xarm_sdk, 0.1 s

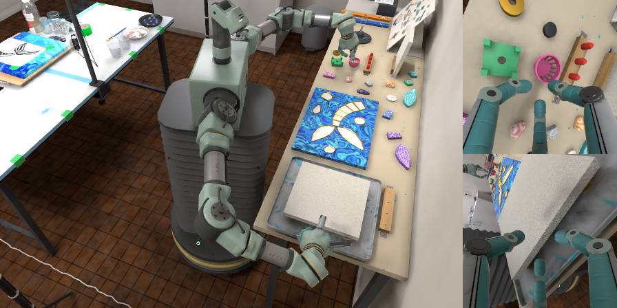R 406 -429 64, 21 84 -50, -12 -48 -87, 49, tips 0 -33 146, 28 16 146, -28 16 146. L 583 611 82, 34 33 -88, 63 62 47, 27, tips 0 21 146, 19 -11 146, -19 -11 147. Base. Camera 213 -1077 1074, -10 68 -73, 99 14 0
right.set_servo_cartesian([406.3, -429.4, 63.8, -119.9, 0.2, -13.9])
right.set_gripper_position(292)
right.move_thumb(0.0, -32.7, 146.4)
right.move_index(28.2, 16.1, 146.2)
right.move_middle(-27.9, 15.8, 146.4)
left.set_servo_cartesian([583.0, 611.1, 82.0, 152.1, 0.0, 134.1])
left.set_gripper_position(164)
left.move_thumb(0.0, 21.5, 146.4)
left.move_index(18.8, -11.0, 146.4)
left.move_middle(-19.0, -10.8, 146.9)
base.move(0.0, 0.0, 0.0)

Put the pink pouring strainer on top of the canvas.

right.set_servo_cartesian([394.9, -456.1, 110.6, -122.0, 0.8, -16.3])
right.set_gripper_position(291)
right.move_thumb(0.0, -33.2, 146.4)
right.move_index(29.0, 16.3, 146.3)
right.move_middle(-28.6, 15.9, 146.4)
left.set_servo_cartesian([591.4, 609.8, 77.6, 152.2, 0.0, 144.7])
left.set_gripper_position(167)
left.move_thumb(0.0, 21.8, 146.5)
left.move_index(19.2, -11.4, 146.6)
left.move_middle(-19.3, -10.8, 147.0)
base.move(0.0, 0.1, 0.0)
